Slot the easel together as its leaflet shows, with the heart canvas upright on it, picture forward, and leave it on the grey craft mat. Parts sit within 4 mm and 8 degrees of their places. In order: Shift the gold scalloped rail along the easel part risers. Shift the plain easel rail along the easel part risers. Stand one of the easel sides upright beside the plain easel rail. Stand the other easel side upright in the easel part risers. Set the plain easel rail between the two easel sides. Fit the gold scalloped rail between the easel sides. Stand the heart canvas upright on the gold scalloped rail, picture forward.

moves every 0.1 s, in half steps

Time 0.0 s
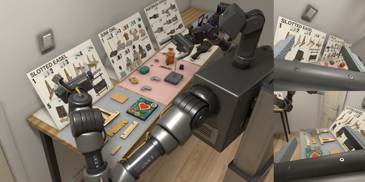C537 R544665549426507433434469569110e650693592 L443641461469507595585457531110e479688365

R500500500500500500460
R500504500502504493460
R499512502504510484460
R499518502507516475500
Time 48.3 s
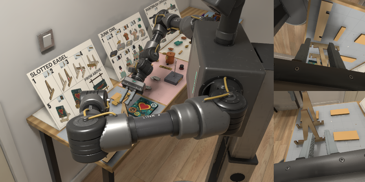C537 R489709502456546423411493546025e542648607 L481717446518594529414501552040e473630369

R446414500512500484500e450418492 L499526498
R448418499512500484500 L500508500
R460436499511500486500
R471452502507502489500
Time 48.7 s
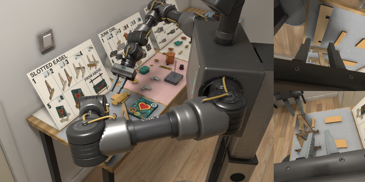C537 R479693501462556427411499545025e533633605 L481720446518594529414500552040e473632369

R485474500
R494490500501500498500 L500500500
hold
R500500500
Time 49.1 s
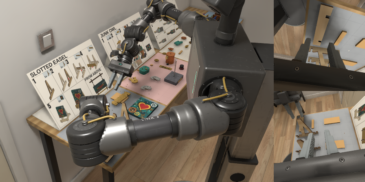C537 R477689502463559428411501546025e531630605 L481720446518594529414500552040e473632369

hold
L502506501
L506520507
L510534512
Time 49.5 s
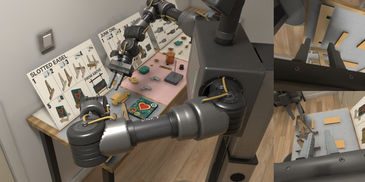C537 R477689502463559428411500546025e531630605 L482723447518594529414500552040e473633370

L511544515499498502500
L510544514
L506534507
L501522502500500500500
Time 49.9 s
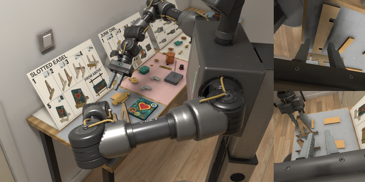C537 R477690502463558428411500546025e531630605 L483731449517594529414500551040e473640373

L498514501
L500508500
hold
hold
L502500499500500500460
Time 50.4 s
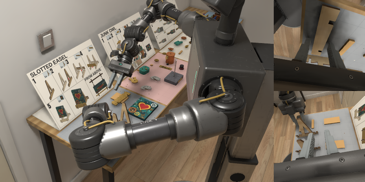C537 R477689502463558428411500546025e531630605 L483732449517594529414500551040e473641373

hold
hold
hold
hold
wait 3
